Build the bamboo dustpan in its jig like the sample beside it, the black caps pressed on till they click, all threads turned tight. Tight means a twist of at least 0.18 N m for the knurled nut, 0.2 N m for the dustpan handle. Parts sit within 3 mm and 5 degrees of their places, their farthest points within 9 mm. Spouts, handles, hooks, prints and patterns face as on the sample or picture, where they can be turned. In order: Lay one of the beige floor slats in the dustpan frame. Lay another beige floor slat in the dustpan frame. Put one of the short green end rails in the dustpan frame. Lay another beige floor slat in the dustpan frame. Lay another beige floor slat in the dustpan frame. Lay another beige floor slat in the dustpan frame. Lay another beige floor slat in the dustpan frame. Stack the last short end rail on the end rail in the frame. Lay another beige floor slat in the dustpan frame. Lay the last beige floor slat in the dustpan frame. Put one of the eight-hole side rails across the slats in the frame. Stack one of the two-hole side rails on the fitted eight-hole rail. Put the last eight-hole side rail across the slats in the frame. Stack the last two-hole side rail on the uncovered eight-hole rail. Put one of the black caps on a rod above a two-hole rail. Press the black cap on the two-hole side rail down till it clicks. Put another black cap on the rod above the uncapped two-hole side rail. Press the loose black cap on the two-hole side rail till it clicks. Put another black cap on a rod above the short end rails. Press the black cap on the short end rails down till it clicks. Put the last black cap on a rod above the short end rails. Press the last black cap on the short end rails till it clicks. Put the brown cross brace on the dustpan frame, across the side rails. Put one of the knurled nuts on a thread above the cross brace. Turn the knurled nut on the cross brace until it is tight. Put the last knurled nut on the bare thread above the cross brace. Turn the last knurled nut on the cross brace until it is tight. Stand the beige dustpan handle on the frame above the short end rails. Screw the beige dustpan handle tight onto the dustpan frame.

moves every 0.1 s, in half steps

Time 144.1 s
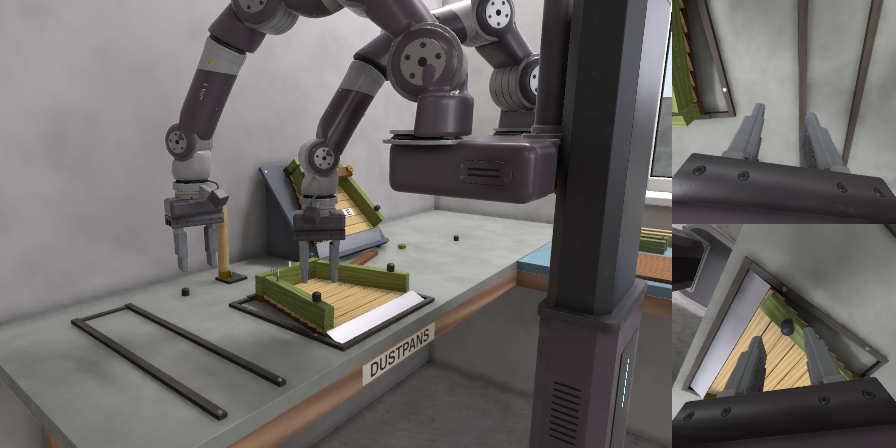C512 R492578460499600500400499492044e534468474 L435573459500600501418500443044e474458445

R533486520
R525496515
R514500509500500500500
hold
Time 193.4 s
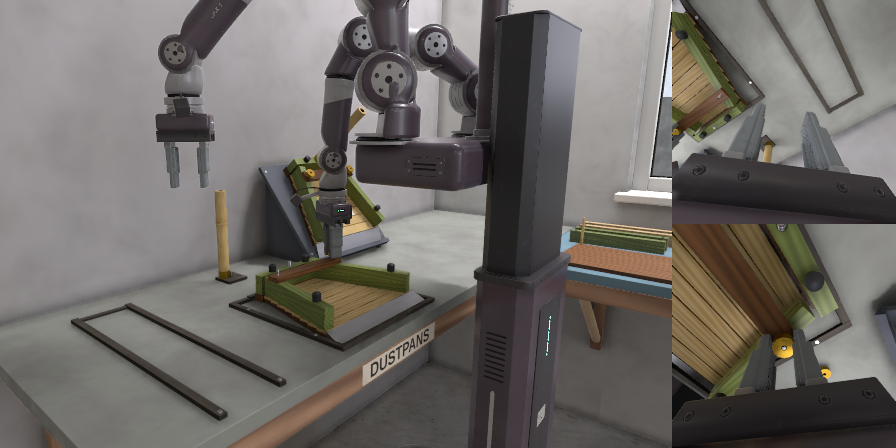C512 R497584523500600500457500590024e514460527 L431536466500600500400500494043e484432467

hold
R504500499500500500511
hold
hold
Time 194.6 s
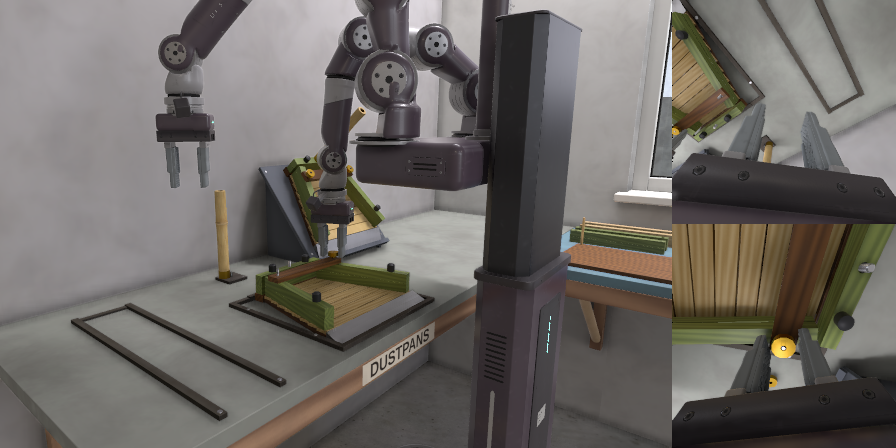C512 R497584523500600500405500530035e515460527 L431535466500600500400500494043e484432467

R502500502500386500500
R502498500500386500500
R504498499498386500500
R504498499498386500500
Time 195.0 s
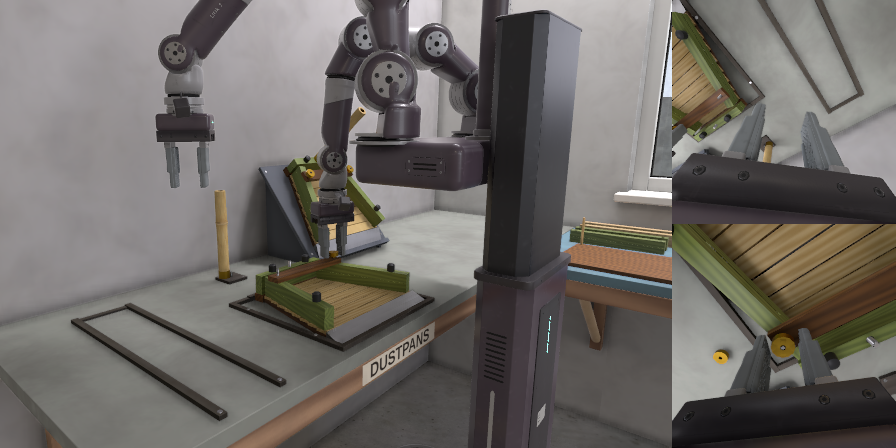C512 R497584523500600500418500442035e515460527 L431536466500600500400500494043e484432467

R502500502498386500500
R502498502500386500500
R502498500500386500500
R502498500500384500500
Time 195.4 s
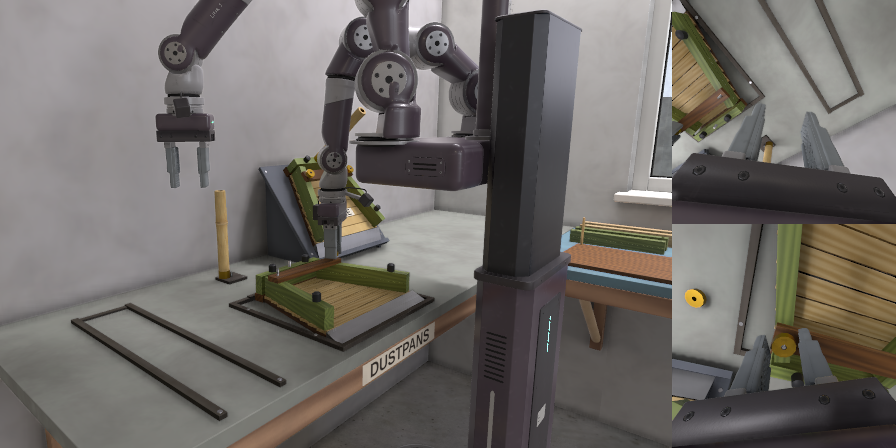C512 R497584523500600500486500401035e515460527 L431536466500600500400500494043e484432467

R502498500498384500500
R502498500498386500500
R502498502500386500500
R502500502500386500500
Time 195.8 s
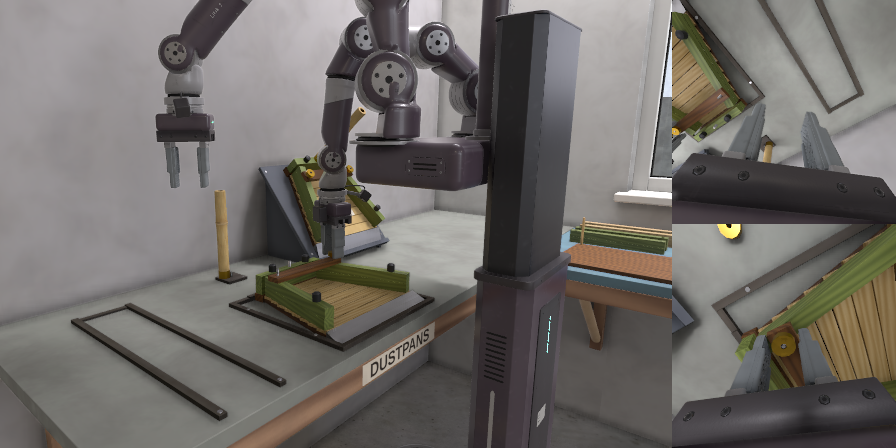C512 R497584523500600500563500422035e515460527 L431536466500600500400500494043e484432467

R504500499500386500500
R504498499498386500500
R502498502498386500500
R502498502500386500500
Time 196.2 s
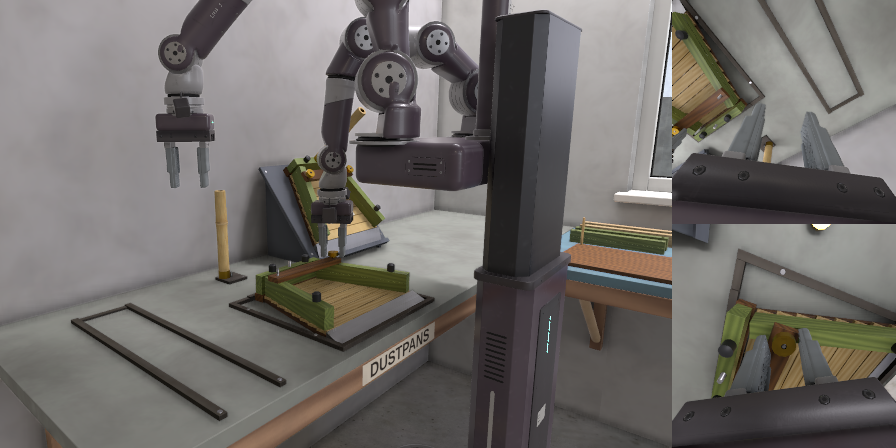C512 R497584523501600500600499493035e515460527 L431536466500600500400500494043e484432467

R502498500500386500500
R502498500498384500500
R502498500498386500500
R502498502498386502500
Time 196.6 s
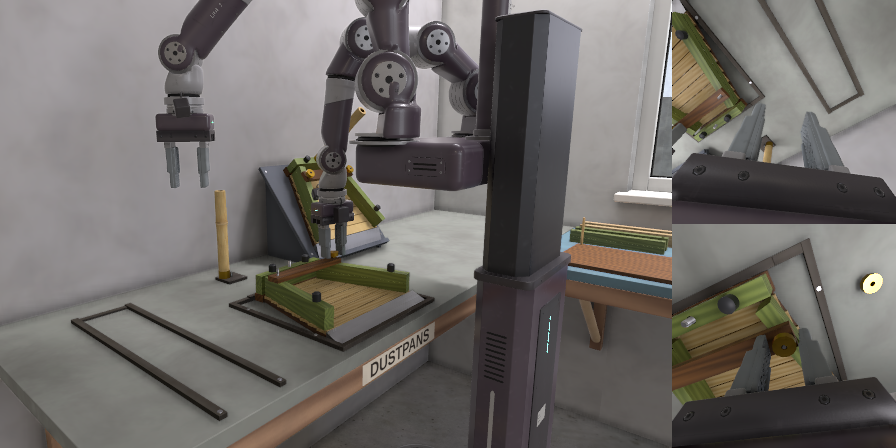C512 R497584523501600500573499568035e516460527 L431536466500600500400500494043e484432467

R502498502498386502500
R502500502500394500500e493500497 Le500502500
R502500500500430500500
hold
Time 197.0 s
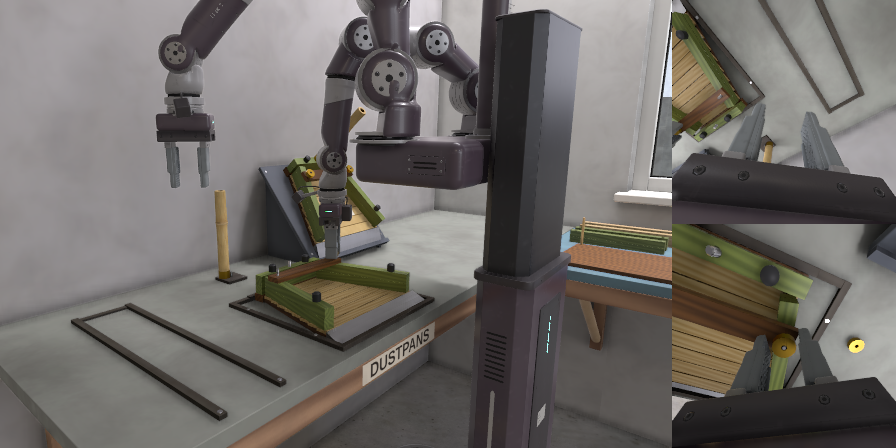C512 R497584523500600500512500599035e515460527 L431535466500600500400500494043e484432467

hold
R502498500500502500482
hold
R502498500
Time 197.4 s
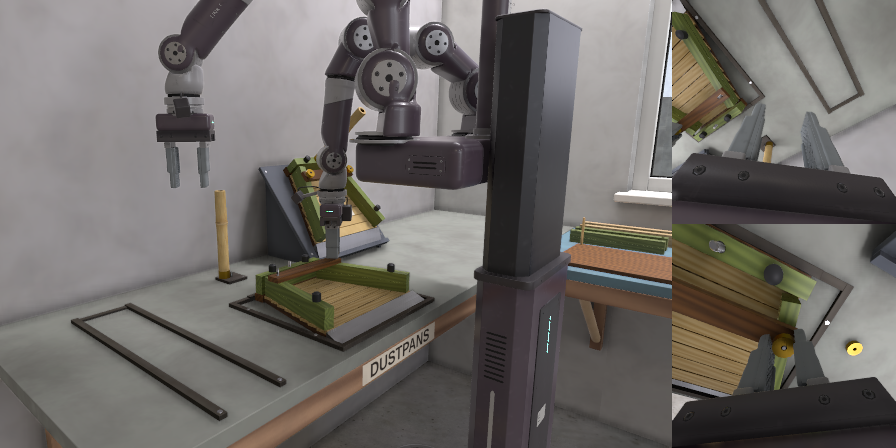C512 R497585523500600500510500599025e515460527 L431535466500600500400500494043e484432467

hold
R502498500500506500500
R502498500500546500500
R502498500500588502500
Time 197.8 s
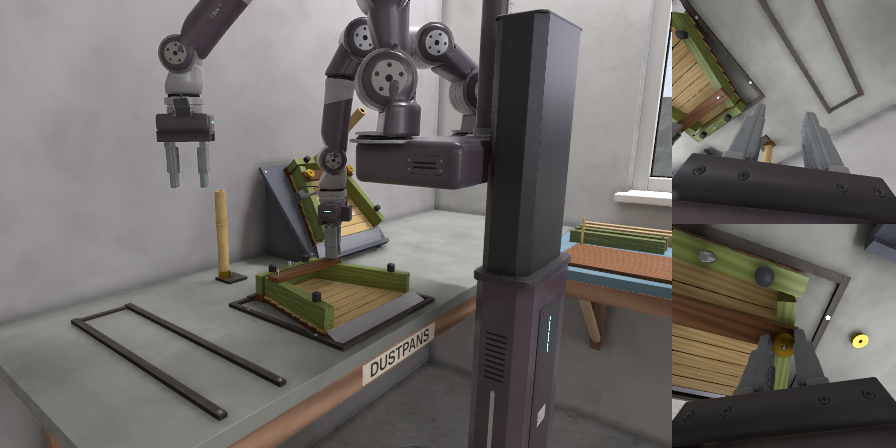C512 R497585523500600500531500595025e515460527 L431536466500600500400500494043e484432467

R502498500500610502500
R502498500502614500500
R502498500502616500500
R502498500502614500500
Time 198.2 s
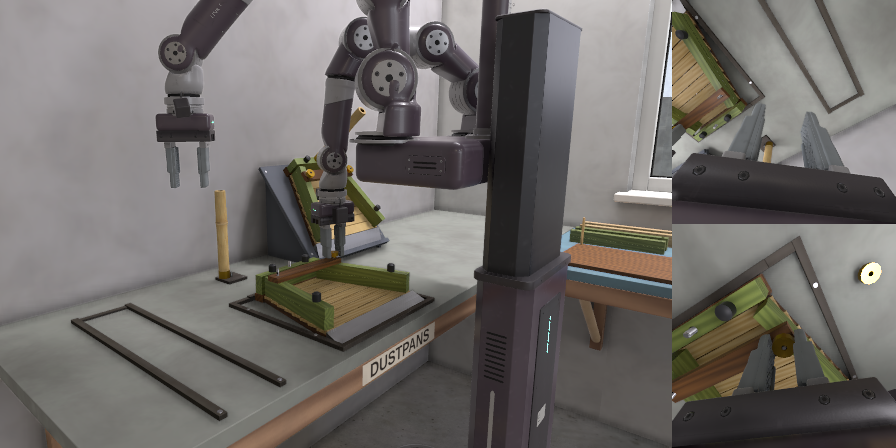C512 R497585523500600500591500542025e515460527 L431536466500600500400500494043e484432467

R502498500500614500500
R502498500500616500500
R502498500500616500500
R502498500502614500500
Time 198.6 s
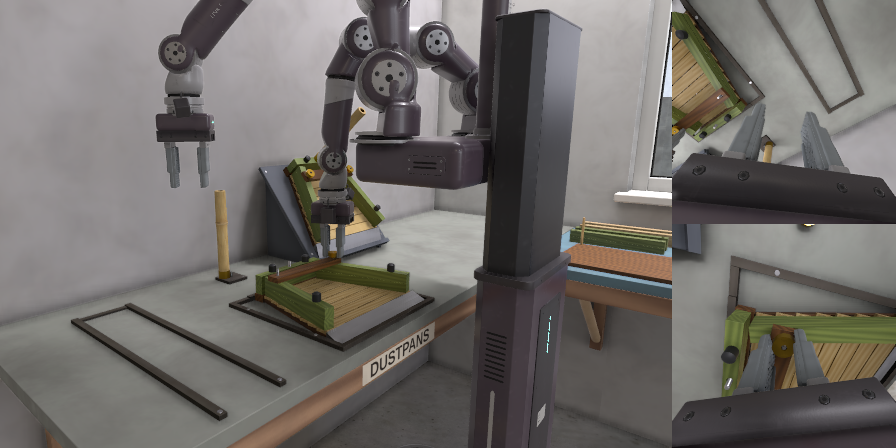C512 R497585523500600500593500462025e515460527 L431536466500600500400500494043e484432467

R502498500502614500500
R502498500500616500500
R502496500500616500500
R502496500500616500500
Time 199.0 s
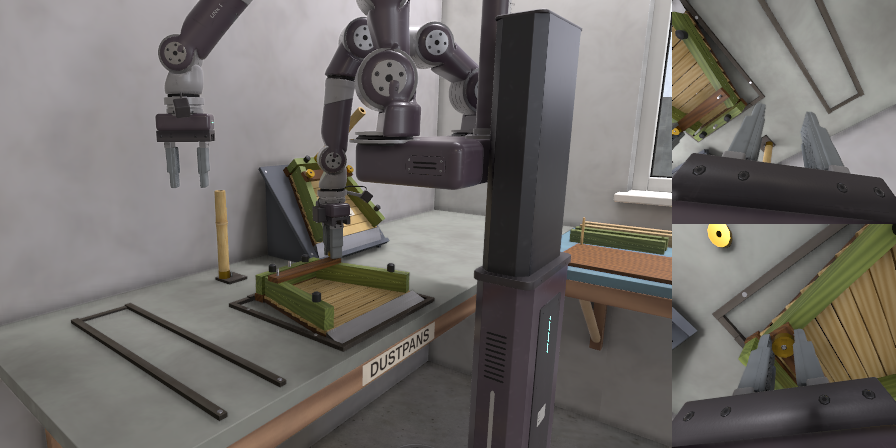C512 R497585523501600500535499406024e515460527 L431536466500600500400500494043e484432467

R502498500502614500500
R502498502502614500504
R502498500502614502500
R502498500502616502500
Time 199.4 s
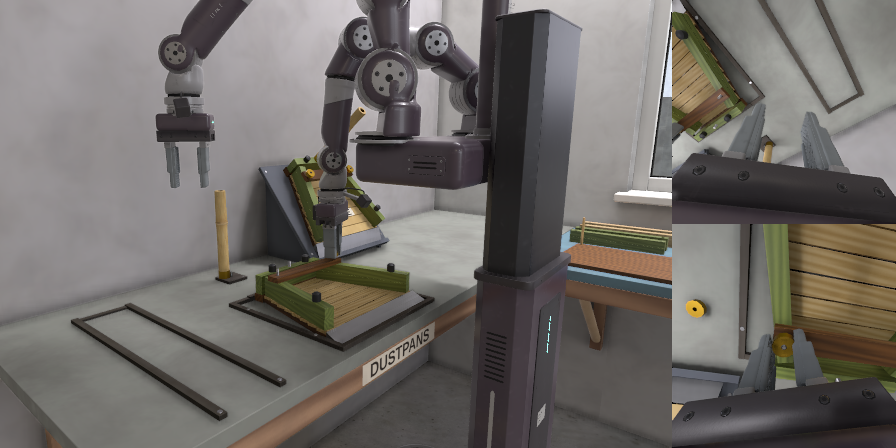C512 R497585523500600500455500411024e515460527 L431535466500600500400500494043e484432467

R502498500500616500500
R502498502500616500500
R502498502502614500500
R502498500502614500500
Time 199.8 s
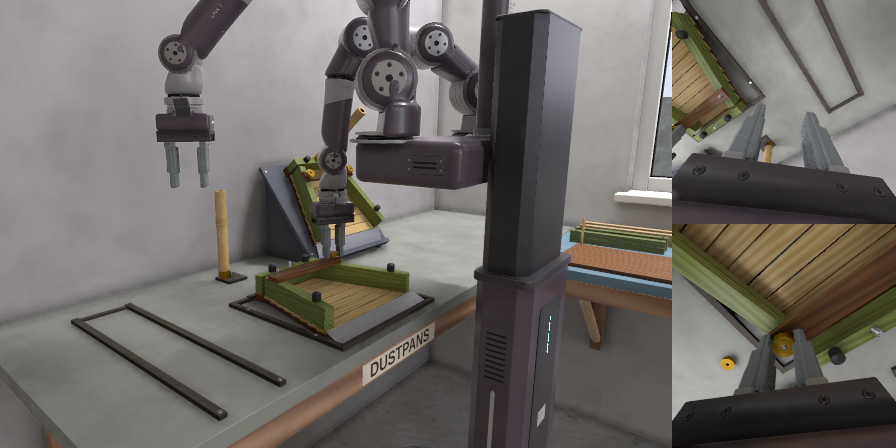C512 R497585523500600500404500472024e515460527 L431536466500600500400500494043e484432467

R502498500502616500500
R502498500500616500500
R502498500500616500500
R502496500502614500500
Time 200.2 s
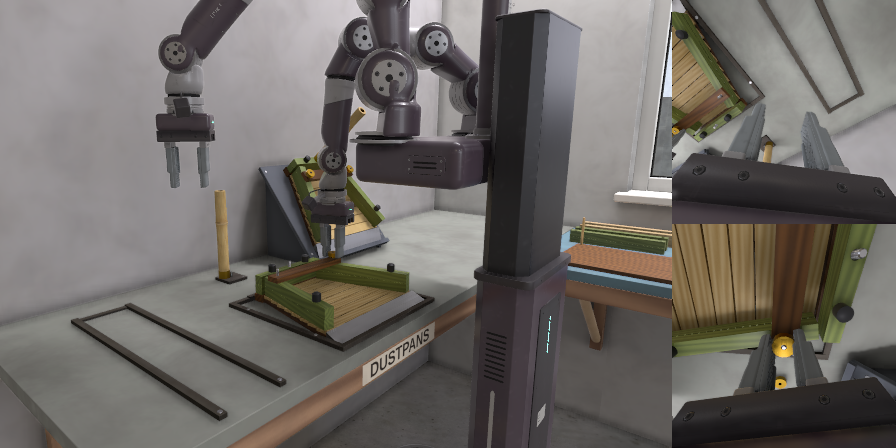C512 R497585523500600499415500552024e515460527 L431535466500600500400500494043e484432467

R502496500502614500500
R502496500502608502500
R502496502500570502500
R502496502500528502500
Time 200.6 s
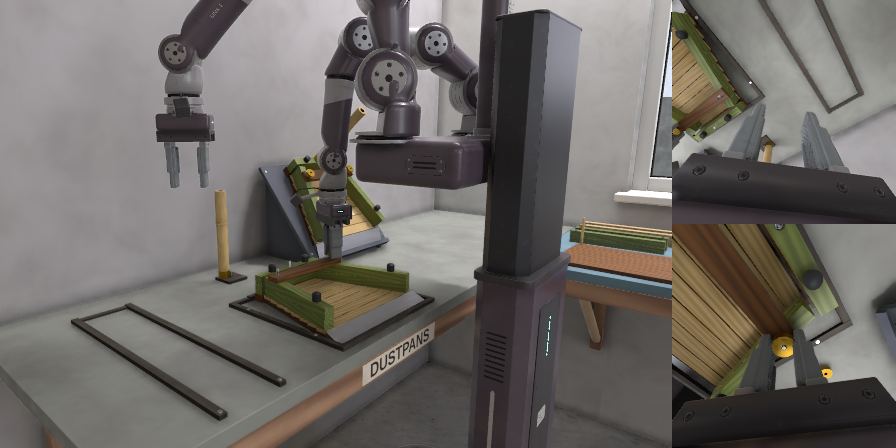C512 R497585523500600500460500592024e514460527 L431536466500600500400500494043e484432467

hold
R504496499500500500500
hold
hold
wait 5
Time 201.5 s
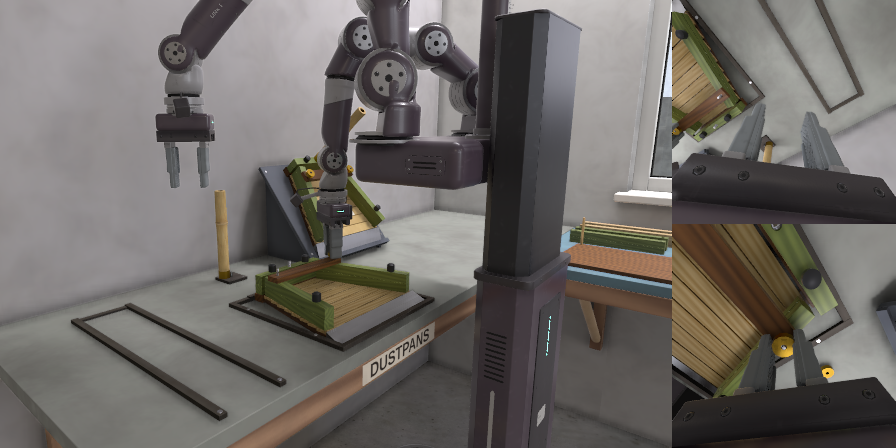C512 R497585523500600500461500592024e515460527 L431536466500600500400500494043e484432467

R504496499500500500511
hold
hold
hold
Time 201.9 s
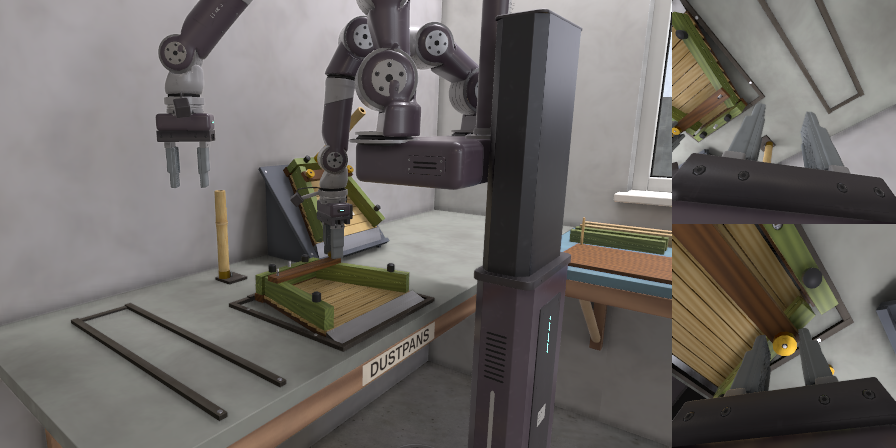C512 R497584523500600500461500592035e515460527 L431535466500600500400500494043e484432467

R502498502500474500500
R502498502500430500500
R502498502500398500500
R502498500500388500500
